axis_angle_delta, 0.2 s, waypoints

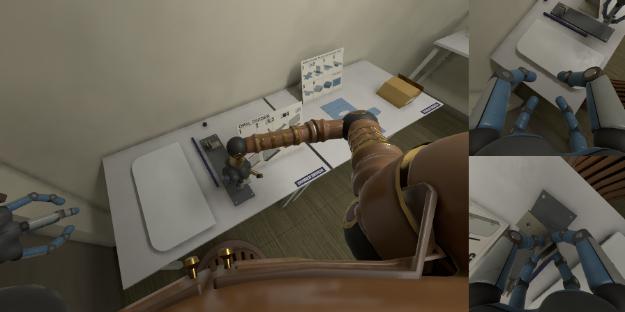R 464 -117 115, -1 0 -100, -8 100 0, 18, tips 0 -19 176, 27 0 178, 0 18 176, -27 -1 179. L 357 459 381, 49 -35 -80, -4 -92 38, 65, tips 0 42 178, 42 0 179, 0 -42 179, -42 0 179. Base. Head -14 57. Camera 102 -15 922, 53 -13 -84, -24 -97 0

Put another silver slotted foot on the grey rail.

right position: 0.0 1.5 -2.0; rotation: 0.04 -0.04 1.00 7.6; gripper: 0.4; thumb: 0.0 1.9 -1.3; index: -3.9 -0.1 -2.6; middle: 0.0 -2.7 -1.8; ring: 3.8 0.0 -2.5
left position: 0.0 0.0 0.0; rotation: -0.04 -0.99 -0.14 0.1; thumb: 0.0 0.0 0.0; index: 0.0 0.0 0.0; middle: 0.0 0.0 0.0; ring: 0.0 0.0 0.0
base: 0.0 0.0 0.0
head: 0.9 0.0
